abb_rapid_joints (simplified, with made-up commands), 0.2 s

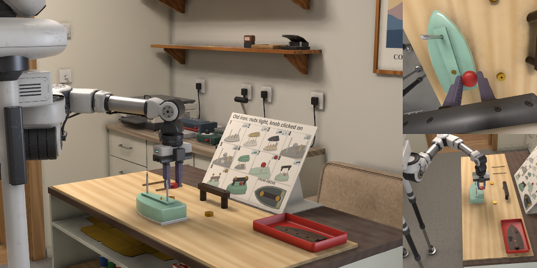R joints -64 99 90 119 82 86 36, 665 32 111, 0 0 -100, 100 0 0, 29. Torso joints 660. Base. Camera -355 -1483 580, 59 79 -17, 80 -60 0
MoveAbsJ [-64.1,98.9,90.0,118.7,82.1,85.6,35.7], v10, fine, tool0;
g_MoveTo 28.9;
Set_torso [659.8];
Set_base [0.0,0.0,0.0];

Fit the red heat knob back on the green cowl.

MoveAbsJ [-67.7,98.9,89.8,123.8,82.0,85.2,34.2], v150, fine, tool0;
g_MoveTo 20.0;
Set_base [0.0,-0.1,0.0];
